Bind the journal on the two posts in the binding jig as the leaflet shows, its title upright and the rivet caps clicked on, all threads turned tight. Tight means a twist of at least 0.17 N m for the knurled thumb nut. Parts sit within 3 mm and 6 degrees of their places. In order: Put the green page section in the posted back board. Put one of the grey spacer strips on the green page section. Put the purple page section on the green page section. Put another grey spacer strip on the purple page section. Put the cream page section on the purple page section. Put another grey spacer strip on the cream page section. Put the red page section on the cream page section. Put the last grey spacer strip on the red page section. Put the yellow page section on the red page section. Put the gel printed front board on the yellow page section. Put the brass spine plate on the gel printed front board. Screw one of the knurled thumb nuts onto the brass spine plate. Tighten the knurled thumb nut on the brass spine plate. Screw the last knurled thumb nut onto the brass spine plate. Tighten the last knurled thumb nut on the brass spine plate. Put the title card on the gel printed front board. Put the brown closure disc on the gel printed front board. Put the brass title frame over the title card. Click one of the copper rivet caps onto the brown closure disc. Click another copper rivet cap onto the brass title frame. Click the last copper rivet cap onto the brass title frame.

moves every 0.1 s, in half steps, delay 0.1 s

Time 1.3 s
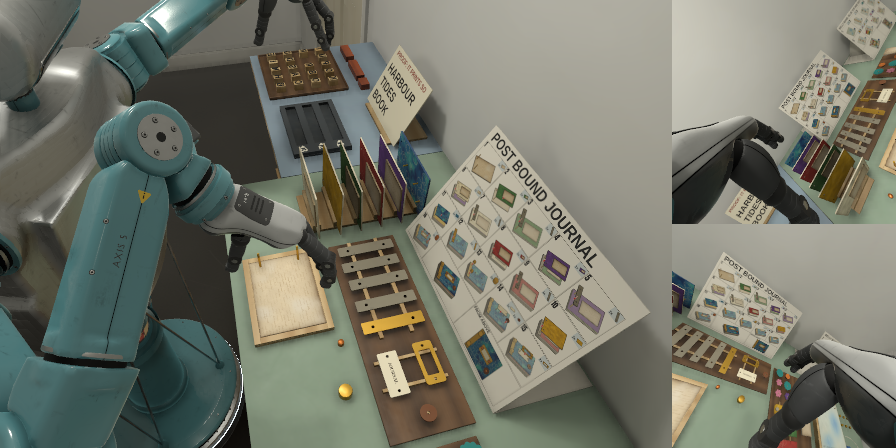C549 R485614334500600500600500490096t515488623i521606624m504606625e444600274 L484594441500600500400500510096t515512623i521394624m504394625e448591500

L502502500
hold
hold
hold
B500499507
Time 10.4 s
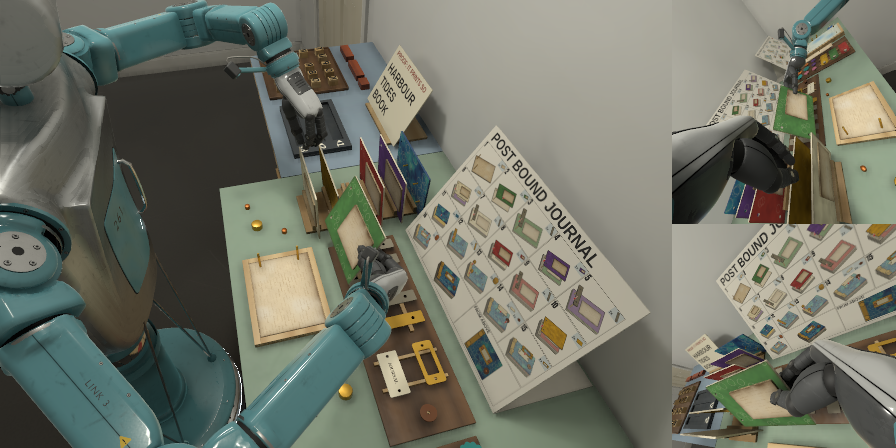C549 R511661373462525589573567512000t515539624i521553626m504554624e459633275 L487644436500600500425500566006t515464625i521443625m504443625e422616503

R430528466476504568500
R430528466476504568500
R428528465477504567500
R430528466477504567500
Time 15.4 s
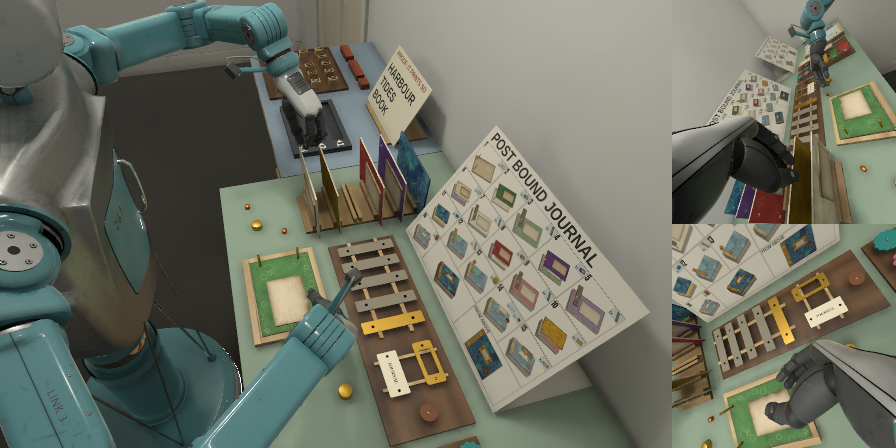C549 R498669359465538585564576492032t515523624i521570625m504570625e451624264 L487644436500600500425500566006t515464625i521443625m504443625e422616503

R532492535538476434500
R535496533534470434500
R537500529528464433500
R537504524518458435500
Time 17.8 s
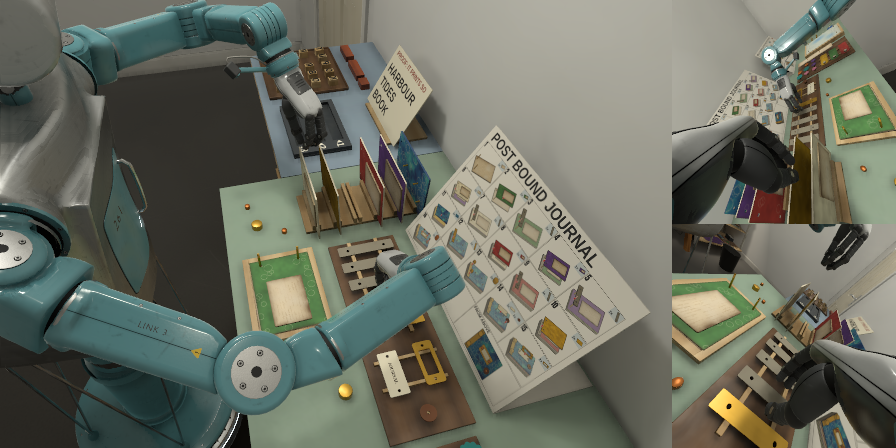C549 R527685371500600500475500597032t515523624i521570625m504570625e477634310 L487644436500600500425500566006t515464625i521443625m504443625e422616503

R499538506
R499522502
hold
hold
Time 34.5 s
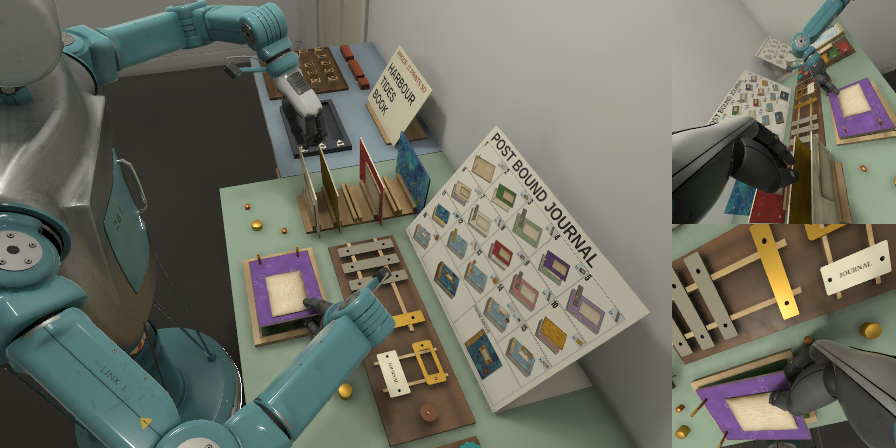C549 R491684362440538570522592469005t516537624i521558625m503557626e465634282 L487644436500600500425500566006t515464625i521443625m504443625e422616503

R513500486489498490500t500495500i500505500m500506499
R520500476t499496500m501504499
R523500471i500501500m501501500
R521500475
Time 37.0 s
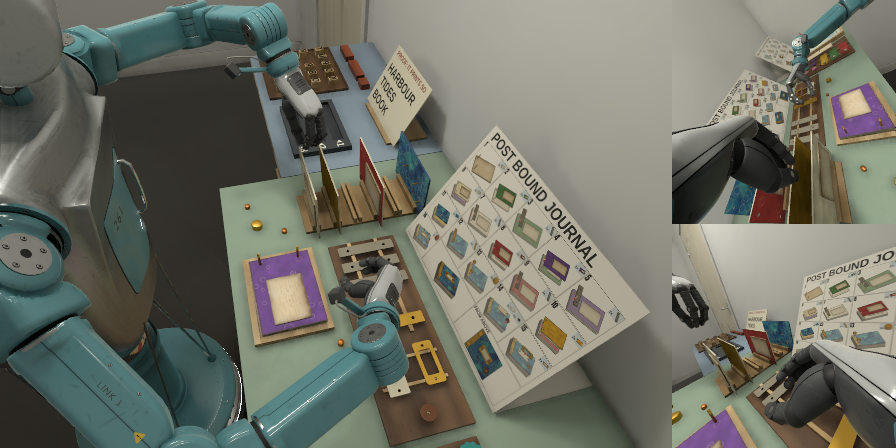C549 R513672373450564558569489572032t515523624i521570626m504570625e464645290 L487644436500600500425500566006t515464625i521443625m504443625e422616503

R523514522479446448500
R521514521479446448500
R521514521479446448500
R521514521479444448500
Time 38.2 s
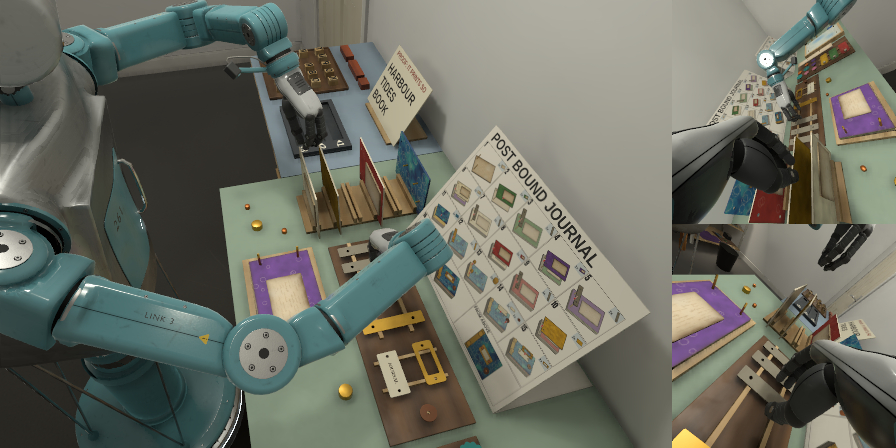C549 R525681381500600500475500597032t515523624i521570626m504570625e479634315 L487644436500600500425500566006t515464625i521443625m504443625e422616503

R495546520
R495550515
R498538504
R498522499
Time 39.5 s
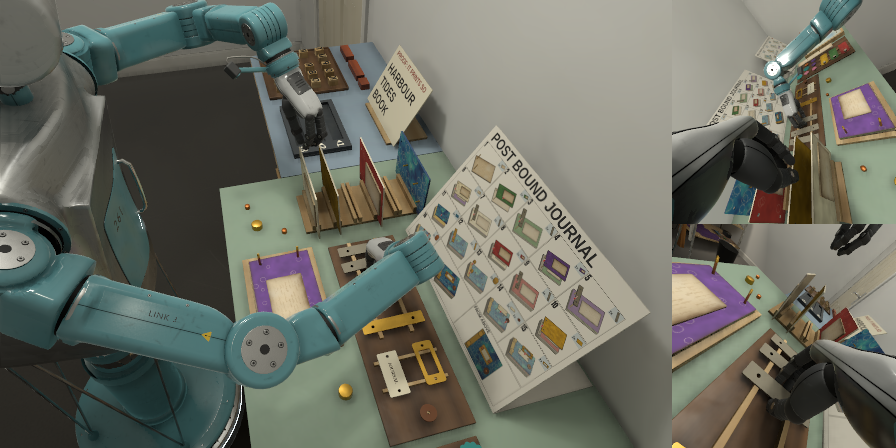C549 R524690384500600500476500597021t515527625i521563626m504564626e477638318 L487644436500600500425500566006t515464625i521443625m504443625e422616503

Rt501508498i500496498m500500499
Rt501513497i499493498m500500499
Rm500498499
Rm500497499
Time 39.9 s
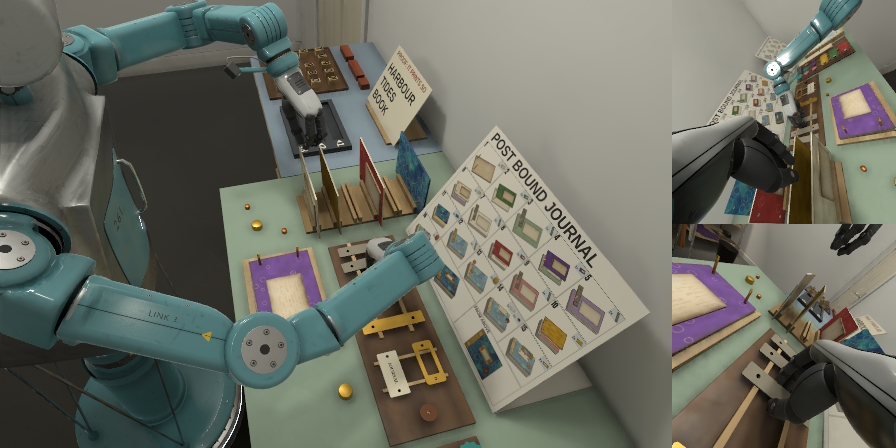C549 R524690383500600500476500597020t515529624i521563626m504565625e477638318 L487644436500600500425500566006t515464625i521443625m504443625e422616503

Ri500492498m500496499
hold
hold
R503466495
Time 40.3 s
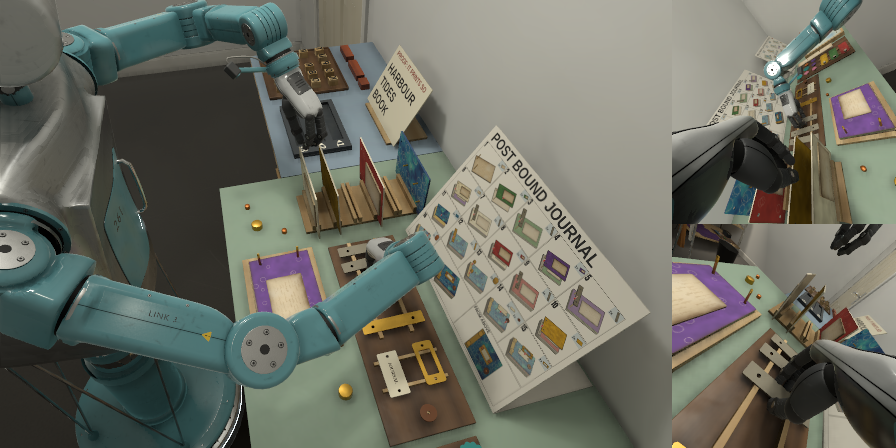C549 R524690383500600500476500597020t515529624i521563626m504564625e477638318 L487644436500600500425500566006t515464625i521443625m504443625e422616503

R497432492
R470424497
R437440507
R404464520
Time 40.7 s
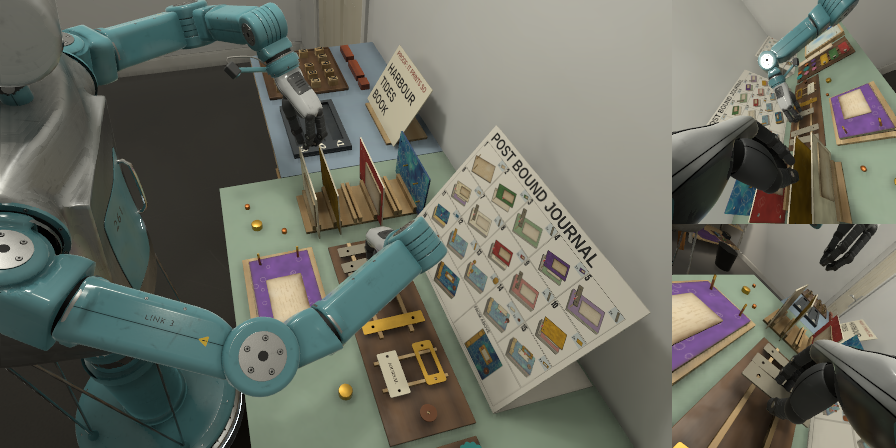C549 R520678383501600500476500597020t515529624i521563626m504564625e477635311 L487644436500600500425500566006t515464625i521443625m504443625e422616503

R385486531501498503500e482514454
R377498534
R374500535
R374498535
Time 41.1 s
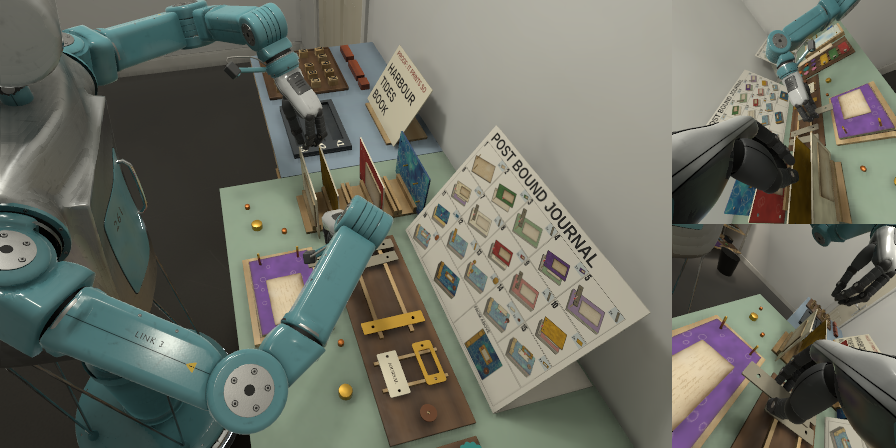C549 R496675389501600500475500597020t515529624i521563626m504564625e474638303 L487644436500600500425500566006t515464625i521443625m504443625e422616503

R380500533
R410510526
R444520515
R474516508
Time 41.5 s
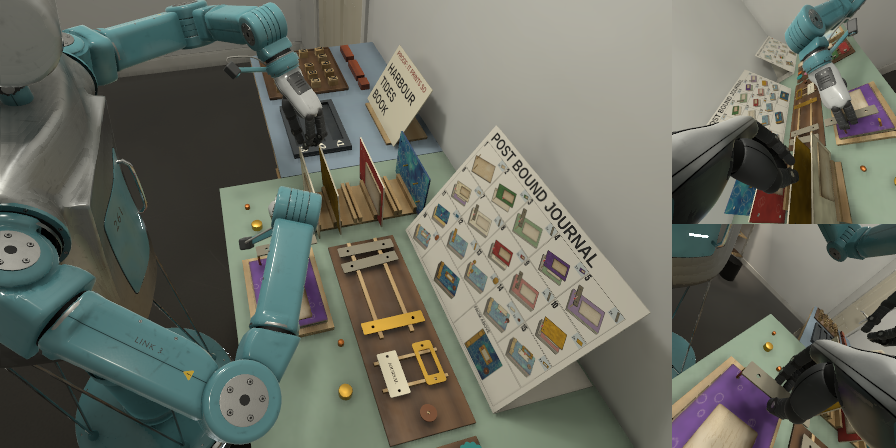C549 R475676395500600500475500597020t515529624i521563626m504564625e472642303 L487644436500600500425500566006t515464625i521443625m504443625e422616503

hold
hold
hold
R503508499502504501500
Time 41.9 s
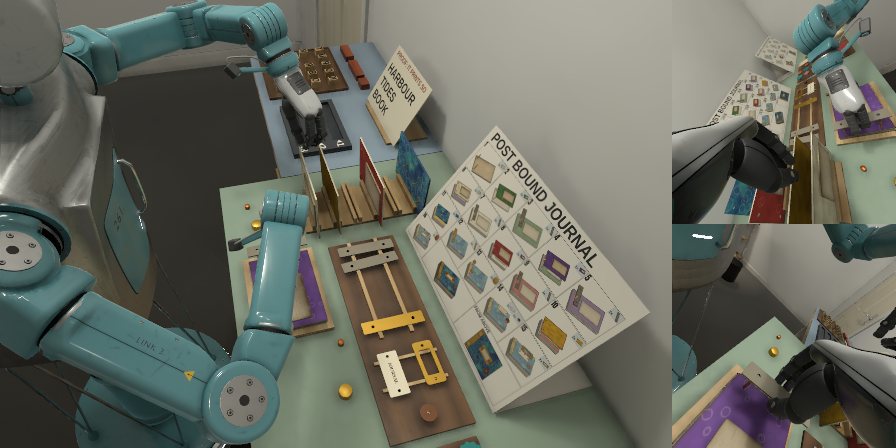C549 R473677395500600500475500597020t515529624i521563626m504564625e472643303 L487644436500600500425500566006t515464625i521443625m504443625e422616503

R503514499504506502500
R501512498504504502500
hold
hold
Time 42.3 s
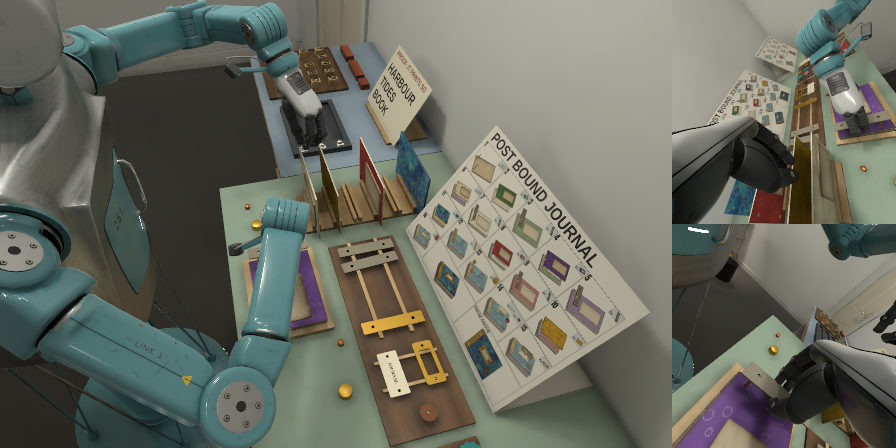C549 R473680395499600502478498597020t515529624i521563626m504564625e470644302 L487644436500600500425500566006t515464625i521443625m504443625e422616503

hold
R499502502
R499504502500502500500
R499506502
R499508502
hold
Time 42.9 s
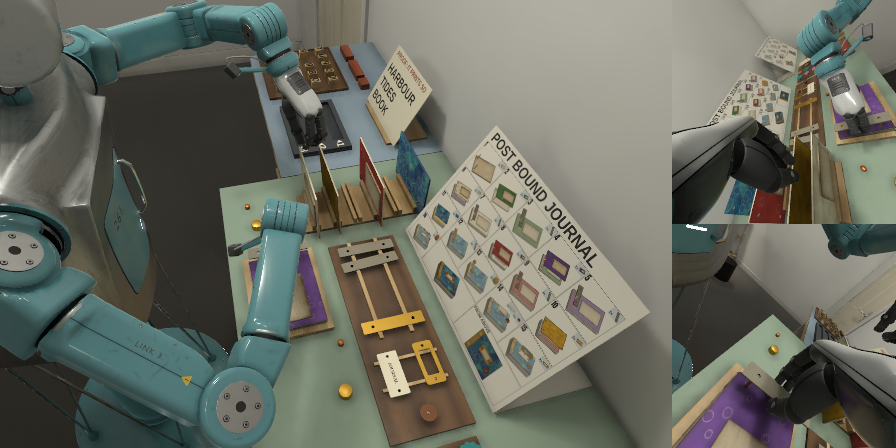C549 R473681395499600502478498598020t515529624i521563626m504564625e470645302 L487644436500600500425500566006t515464625i521443625m504443625e422616503

hold
hold
R498492499499500493500
R496486498499500488500
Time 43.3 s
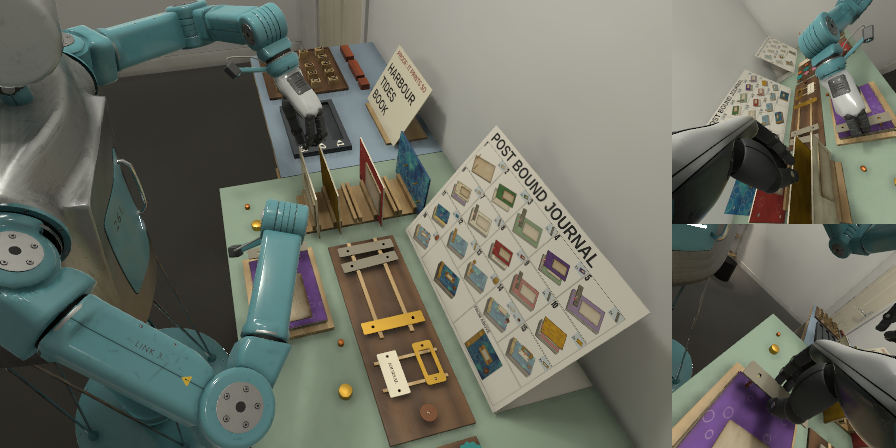C549 R473680395501600502478498598020t515529624i521563626m504564625e470645302 L487644436500600500425500566006t515464625i521443625m504443625e422616503

R496488498500500491500
hold
R501502498
hold
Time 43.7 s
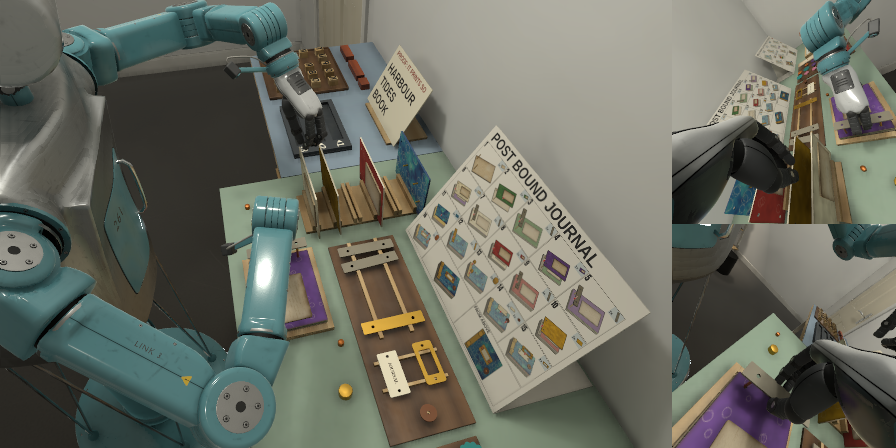C549 R472679395505600502478499598020t515529624i521563626m504564625e470644302 L487644436500600500425500566006t515464625i521443625m504443625e422616503

hold
hold
R504502502500498504500
R504504502500498509500
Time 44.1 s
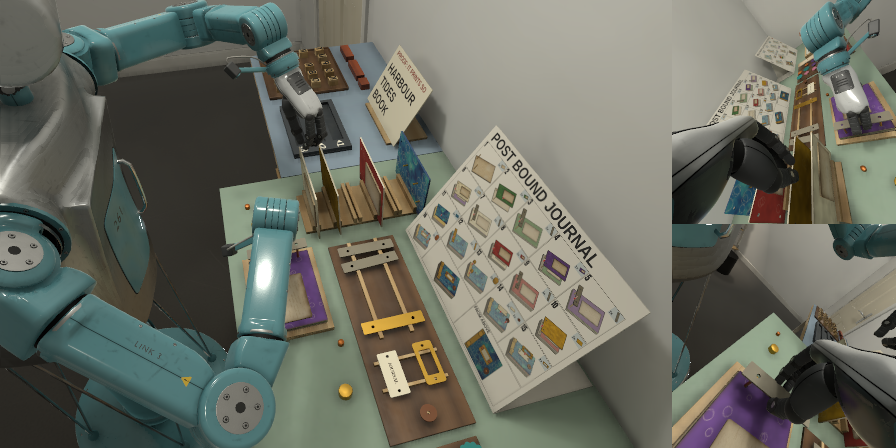C549 R473680395503600502478499598020t515529624i521563626m504564625e470644302 L487644436500600500425500566006t515464625i521443625m504443625e422616503

R503506504
R500510500498500504500
R498506499499500502500
R500502500
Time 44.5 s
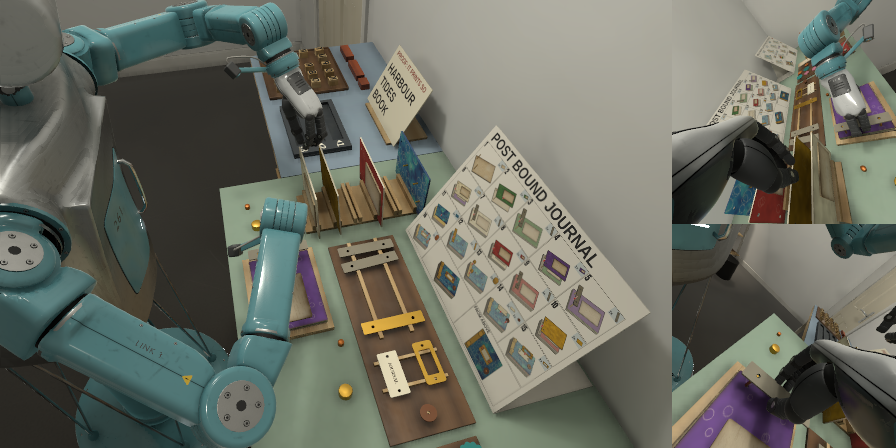C549 R473681395500600501478499597020t515529624i521563626m504564625e470645302 L487644436500600500425500566006t515464625i521443625m504443625e422616503

hold
hold
R500504500
R500510500
R498516499
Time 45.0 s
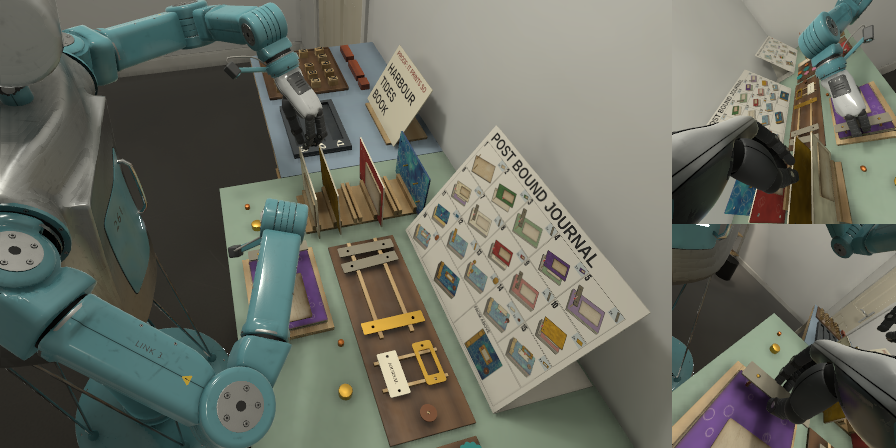C549 R473682395500600501478499597020t515529624i521563626m504564625e470645302 L487644436500600500425500566006t515464625i521443625m504443625e422616503

R498520499
R500522500
R500522500t501508498i500494498m500498499
Rt500503500i500498500m500499500
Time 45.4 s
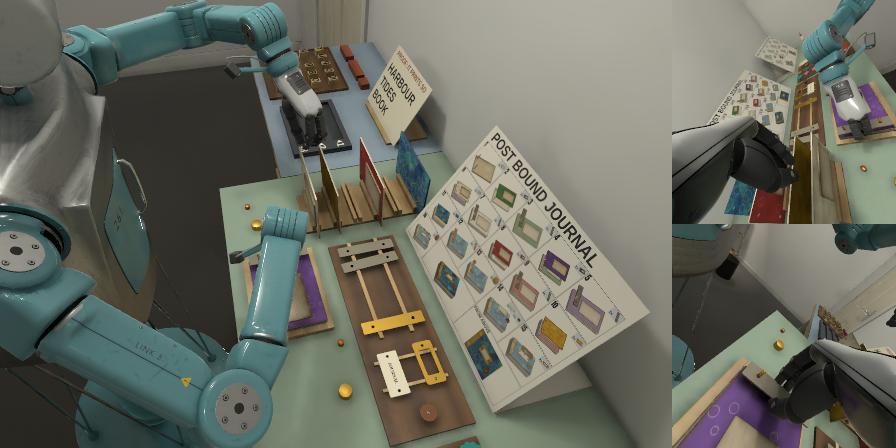C549 R473686395500600501478499597020t515529624i521563626m504564625e469647302 L487644436500600500425500566006t515464625i521443625m504443625e422616503

R500504500t500499500i500501500m500501500
Rt500499500m500501500
Rt500498500i500502500m500502500
Rt500498500i500503500m500503500
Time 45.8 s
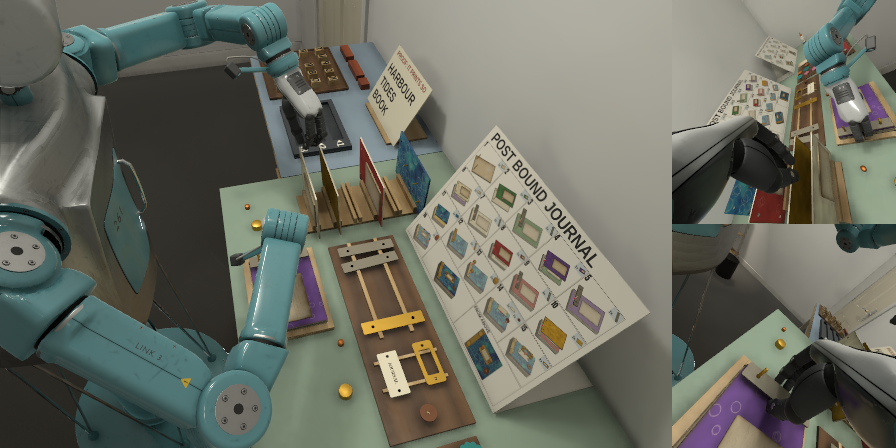C549 R473687395500600501478499597023t515527625i521565626m504566625e468647302 L487644436500600500425500566006t515464625i521443625m504443625e422616503

Rt500496500i500504500m500504500
hold
Rm500501500
Rt500499500
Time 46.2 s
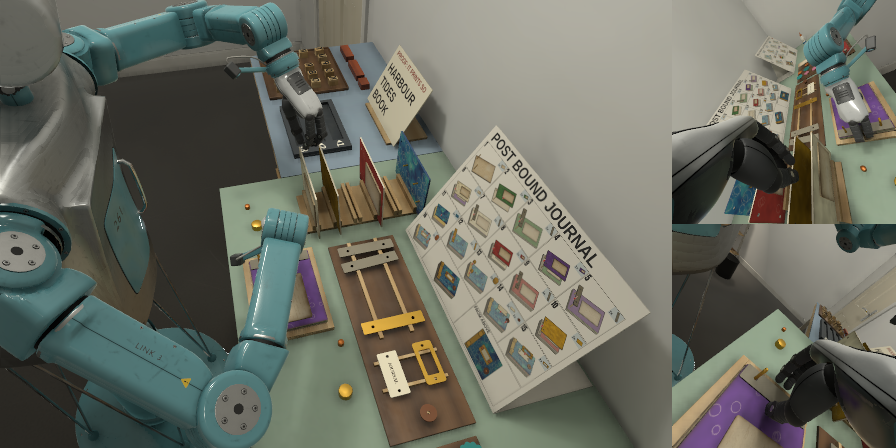C549 R473687395500600501478499597030t515523625i521569626m504569625e468647302 L487644436500600500425500566006t515464625i521443625m504443625e422616503

Rt500501500i500501500
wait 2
R503458488501502503500t500503500i500497500m500498500
R510420478504506506500t501506499i499495499
R519428483511516514500t500503500
R524464496518528527500t500502500
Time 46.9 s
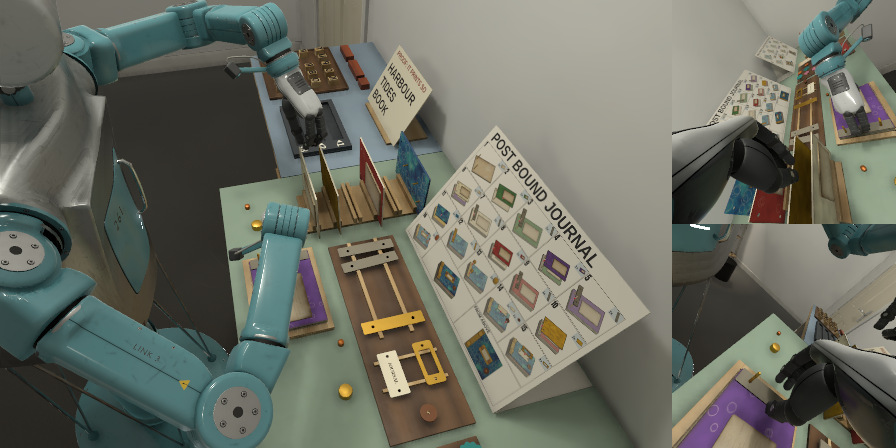C549 R474675393495600505483494598023t515528624i521565625m504567625e470643298 L487644436500600500425500566006t515464625i521443625m504443625e422616503

R532486502524540538500t500505499i500496499m500498499
R535494506529548547500t500501500i501500500m500499500
R537498507532552549500t500504499i500498500m500498500e466524470
R537500507532552549500t500499501i500501501
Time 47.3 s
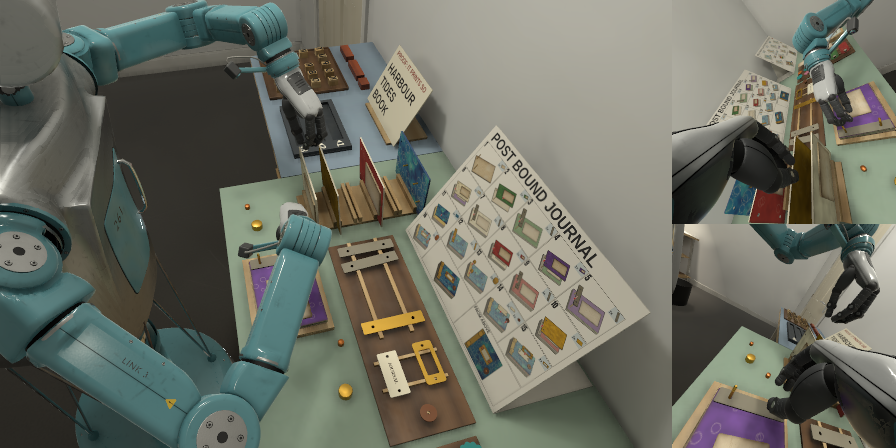C549 R480673394473593526515477596019t515530624i521563625m504566625e464647292 L487644436500600500425500566006t515464625i521443625m504443625e422616503

R537500507530552548500t500502500i500499500m501500500
R534502507530552548500t500498500i500501500m500499500
R532502507530552548500t500499500
R531502506532552549500m500499500
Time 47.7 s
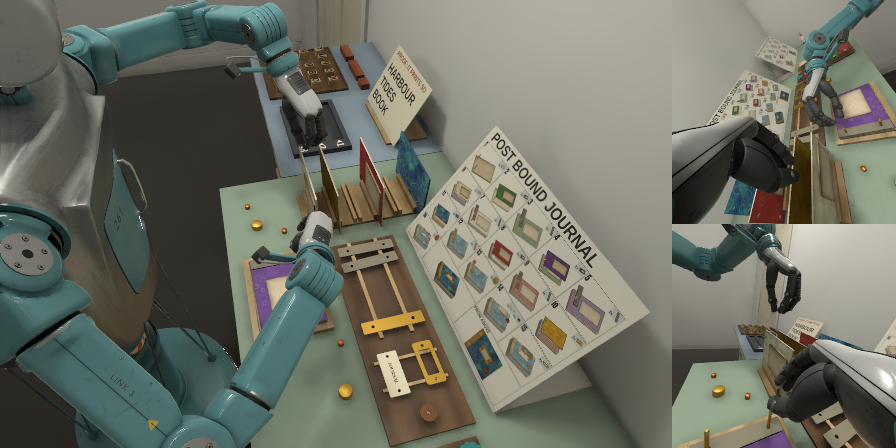C549 R487672397459567561563472573019t515530624i521564625m504565625e456654289 L487644436500600500425500566006t515464625i521443625m504443625e422616503

R530502508532552549500
R529502509530552548500
R528500511531550546500
R523498511530548543500
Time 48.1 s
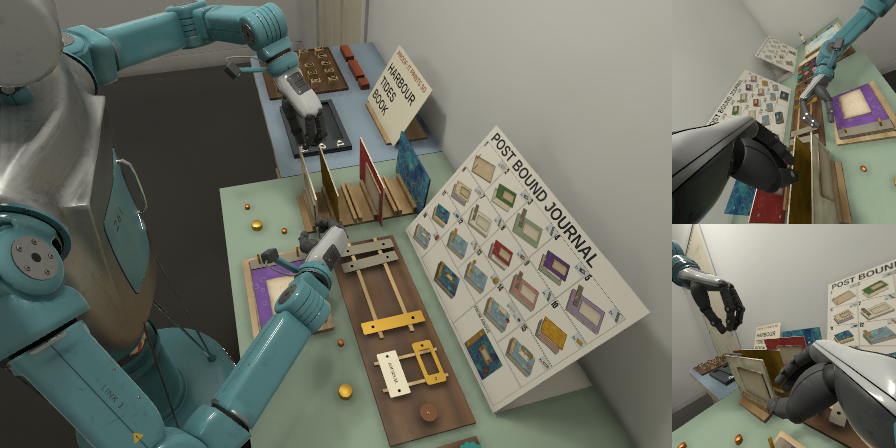C549 R494671400469537587591487538020t515529624i521564625m504564625e448660288 L487644436500600500425500566006t515464625i521443625m504443625e422616503

R514500507519530529500
R506502501507512512500
hold
hold
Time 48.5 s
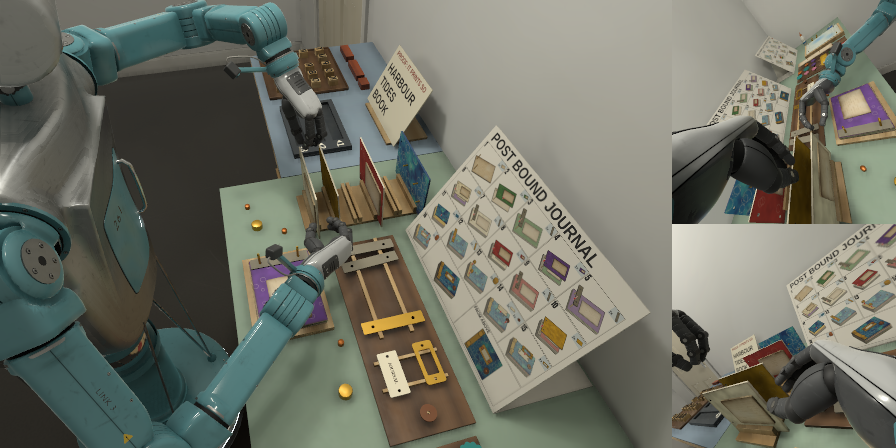C549 R496670401477525594597497525020t515529624i521564625m504564625e442666291 L487644436500600500425500566006t515464625i521443625m504443625e422616503

R492508525498502499500
R487514549
R487516556
R489512546
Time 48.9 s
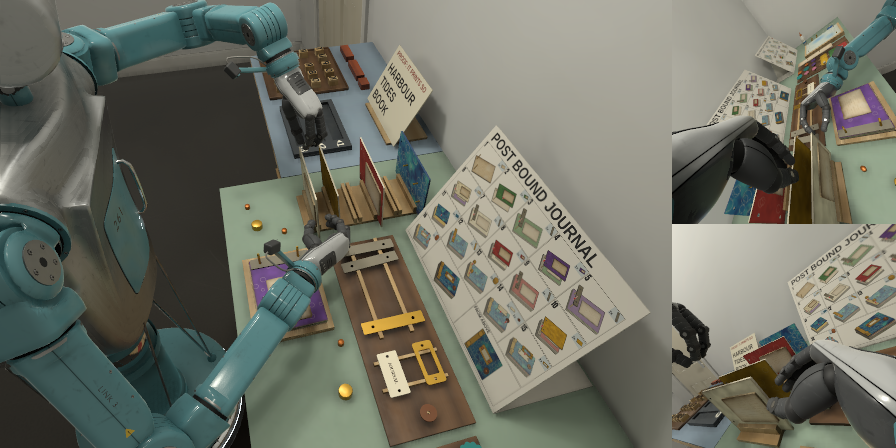C549 R495672408478526594597497524020t515529624i521564625m504564625e440671299 L487644436500600500425500566006t515464625i521443625m504443625e422616503

R490512540
R492510536
R496506522
R498502508
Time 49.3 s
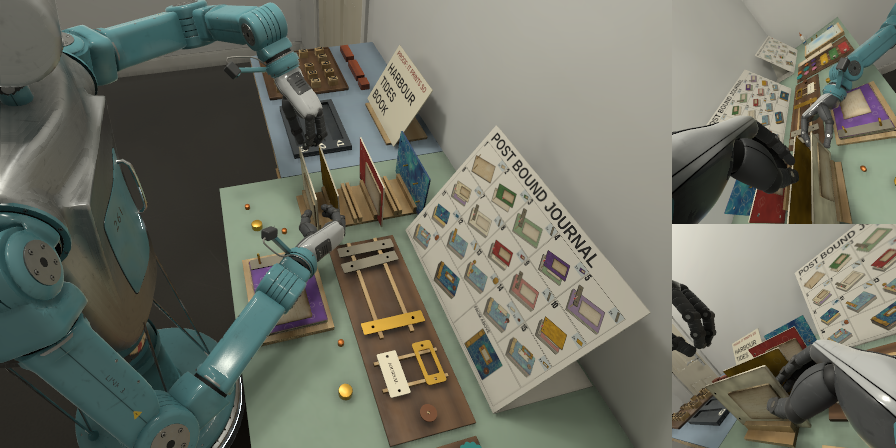C549 R493674416477526594597497524020t515529624i521564625m504564625e438674306 L487644436500600500425500566006t515464625i521443625m504443625e422616503

hold
Rt500503500i500498500m500498500
Rt500505500i500496500m500495500
Rt500505500
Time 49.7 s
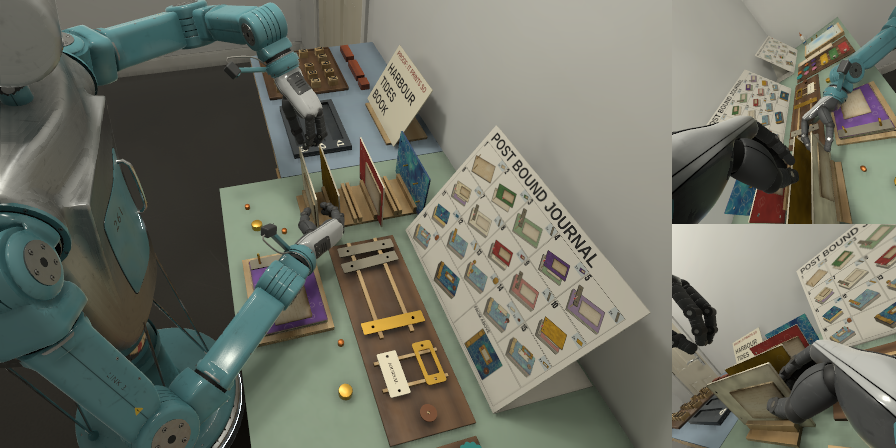C549 R493675416478526594597497524018t515531624i521563625m504563625e438674307 L487644436500600500425500566006t515464625i521443625m504443625e422616503

Rt500505500i500496500m500495500
Rt500504500i500496500m500495500
Rt500504500i500496500m500495500
Rt500504500i500496500m500495500
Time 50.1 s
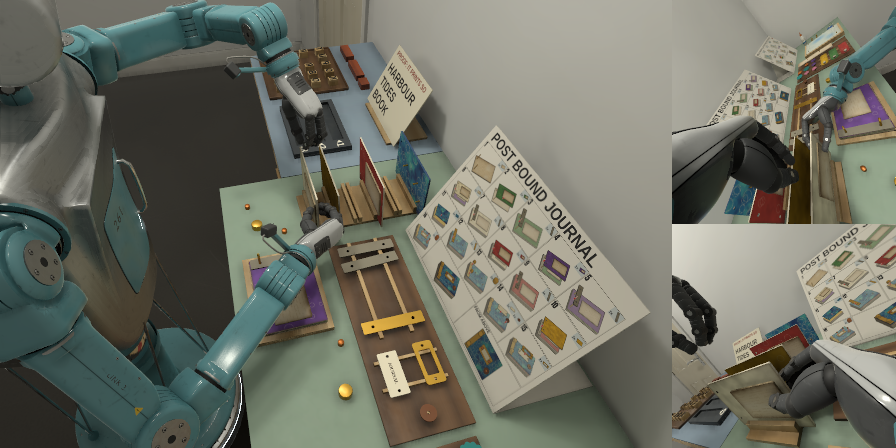C549 R493675416478526594597497524005t515537624i521558625m504556625e438674307 L487644436500600500425500566006t515464625i521443625m504443625e422616503

Rt500505500i500495500m500495500
Rt500499500i500495500m500500499
Rt500508497i500496498m500497498
Rt502523490i499488494m500492496
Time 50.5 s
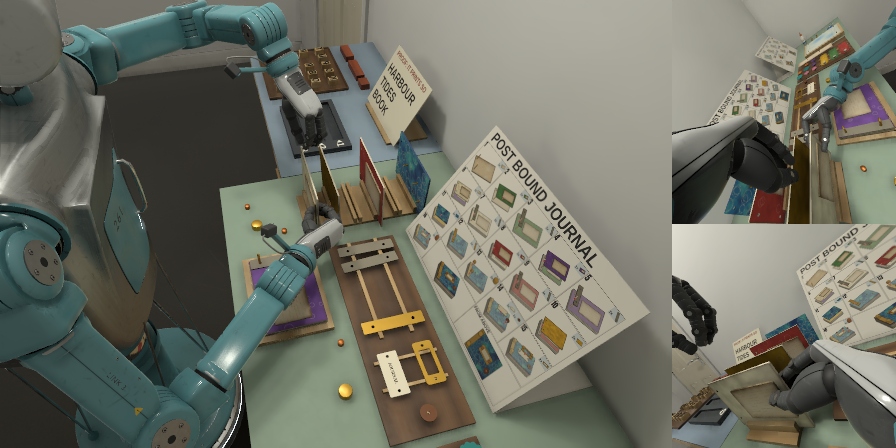C549 R493674416478526594597497524004t515536625i521555626m504555626e438674307 L487644436500600500425500566006t515464625i521443625m504443625e422616503

Rt505536481i498481489m501488494
Rt505539479i498477488m501487493
Rt505537479m501487493
hold
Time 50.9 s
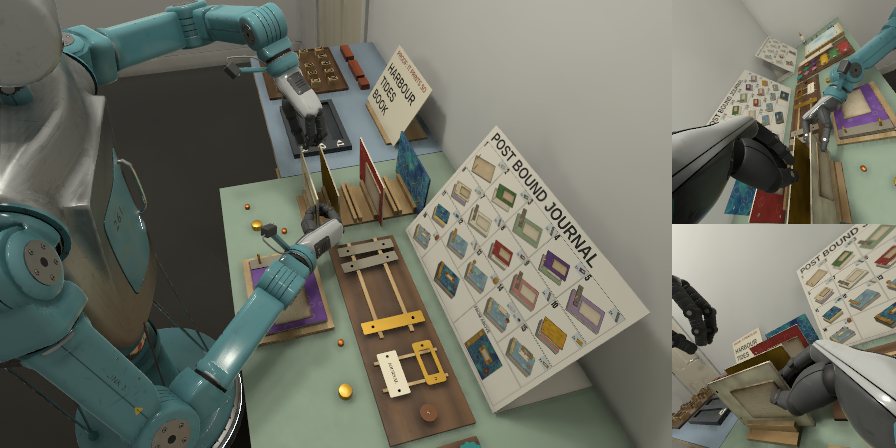C549 R493675416478526594597497524000t516540624i522554625m505554625e438674307 L487644436500600500425500566006t515464625i521443625m504443625e422616503

R500500500
Rt505536480
R501496498
R501472494
